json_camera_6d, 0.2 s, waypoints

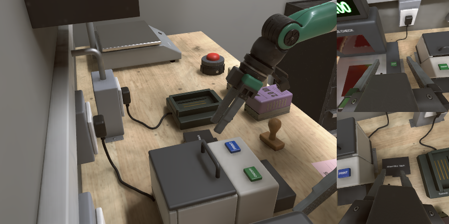R 117 26 717, -49 80 35, -2 -42 91, 41. L 184 147 346, -66 72 22, -27 -50 82, 80. Camera 494, -4 -84 -53
{"right": {"position": [0.117, 0.026, 0.717], "rotation": [-0.873, -0.435, -0.222, -0.023, -0.418, 0.908], "gripper": 0.041}, "left": {"position": [0.184, 0.147, 0.346], "rotation": [-0.702, -0.479, -0.527, -0.272, -0.504, 0.820], "gripper": 0.080}}

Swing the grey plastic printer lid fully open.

{"right": {"position": [0.109, -0.002, 0.662], "rotation": [-0.792, -0.606, 0.074, 0.217, -0.166, 0.962], "gripper": 0.032}, "left": {"position": [0.185, 0.147, 0.346], "rotation": [-0.701, -0.479, -0.527, -0.272, -0.504, 0.820], "gripper": 0.080}}
